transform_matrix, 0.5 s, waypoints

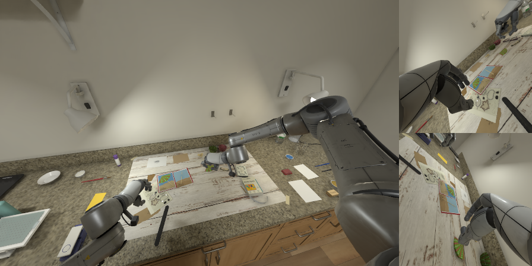R 674 -201 1030, 34 2 -94, 48 86 19, 7, tips 17 34 122, 18 68 124, 7 46 80, -11 43 71. L 559 142 1052, 33 -13 -94, -87 33 -35, 37, tips 14 -24 134, 25 -77 135, 7 -78 135, -11 -43 71. Camera 144 -20 1625, 83 -19 -53, -22 -98 0
right matrix: -0.809 0.479 0.341 0.674 0.517 0.856 0.023 -0.201 -0.281 0.195 -0.940 1.030; gripper: 0.007; thumb: 0.017 0.034 0.122; index: 0.018 0.068 0.124; middle: 0.007 0.046 0.080; ring: -0.011 0.043 0.071
left matrix: -0.356 -0.874 0.330 0.559 -0.934 0.332 -0.129 0.142 0.003 -0.354 -0.935 1.052; gripper: 0.037; thumb: 0.014 -0.024 0.134; index: 0.025 -0.077 0.135; middle: 0.007 -0.078 0.135; ring: -0.011 -0.043 0.071

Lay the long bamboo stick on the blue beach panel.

done
